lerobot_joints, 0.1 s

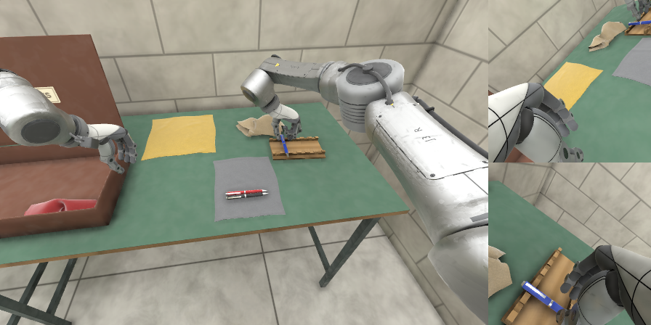R joints 90 29 -97 40 -104 97 -61, 762 -235 892, 0 -3 -100, -3 -100 3, 23, tips 15 31 134, 26 70 136, 7 70 135, -11 43 71. L joints 73 81 -69 111 -103 53 -145, 586 257 974, 0 0 -100, -95 32 0, 25, tips 15 -30 135, 25 -71 135, 7 -71 135, -11 -72 131. Torso joints 668. Base. Camera 135 -9 1373, 72 -9 -69, -12 -99 0
{"right_j1.pos": 89.9, "right_j2.pos": 29.2, "right_j3.pos": -96.6, "right_j4.pos": 40.3, "right_j5.pos": -103.6, "right_j6.pos": 96.9, "right_j7.pos": -60.7, "right_grip.pos": 22, "right_thumb_x.pos": 15.3, "right_thumb_y.pos": 31.1, "right_thumb_z.pos": 134.4, "right_index_x.pos": 26.0, "right_index_y.pos": 70.3, "right_index_z.pos": 136.0, "right_middle_x.pos": 7.0, "right_middle_y.pos": 69.9, "right_middle_z.pos": 135.5, "right_ring_x.pos": -10.7, "right_ring_y.pos": 43.2, "right_ring_z.pos": 71.0, "left_j1.pos": 72.7, "left_j2.pos": 81.0, "left_j3.pos": -68.8, "left_j4.pos": 111.4, "left_j5.pos": -103.5, "left_j6.pos": 53.2, "left_j7.pos": -145.1, "left_grip.pos": 24, "left_thumb_x.pos": 15.1, "left_thumb_y.pos": -29.8, "left_thumb_z.pos": 134.6, "left_index_x.pos": 24.6, "left_index_y.pos": -70.6, "left_index_z.pos": 135.4, "left_middle_x.pos": 6.6, "left_middle_y.pos": -71.0, "left_middle_z.pos": 135.3, "left_ring_x.pos": -11.2, "left_ring_y.pos": -71.9, "left_ring_z.pos": 131.5, "t1.pos": 668.3, "forward.pos": 0.0, "left.pos": 0.0, "turn_left.pos": 0.0}

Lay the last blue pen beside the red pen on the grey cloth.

{"right_j1.pos": 88.2, "right_j2.pos": 27.9, "right_j3.pos": -96.7, "right_j4.pos": 37.0, "right_j5.pos": -103.9, "right_j6.pos": 95.9, "right_j7.pos": -60.3, "right_grip.pos": 22, "right_thumb_x.pos": 15.9, "right_thumb_y.pos": 31.8, "right_thumb_z.pos": 134.4, "right_index_x.pos": 26.0, "right_index_y.pos": 70.4, "right_index_z.pos": 136.0, "right_middle_x.pos": 7.0, "right_middle_y.pos": 69.4, "right_middle_z.pos": 135.5, "right_ring_x.pos": -10.8, "right_ring_y.pos": 43.1, "right_ring_z.pos": 71.0, "left_j1.pos": 72.6, "left_j2.pos": 81.0, "left_j3.pos": -68.8, "left_j4.pos": 111.5, "left_j5.pos": -103.4, "left_j6.pos": 53.2, "left_j7.pos": -145.1, "left_grip.pos": 24, "left_thumb_x.pos": 15.4, "left_thumb_y.pos": -29.9, "left_thumb_z.pos": 134.6, "left_index_x.pos": 24.6, "left_index_y.pos": -70.5, "left_index_z.pos": 135.3, "left_middle_x.pos": 6.4, "left_middle_y.pos": -71.2, "left_middle_z.pos": 135.1, "left_ring_x.pos": -11.2, "left_ring_y.pos": -71.9, "left_ring_z.pos": 131.4, "t1.pos": 668.3, "forward.pos": 0.0, "left.pos": 0.0, "turn_left.pos": 0.0}
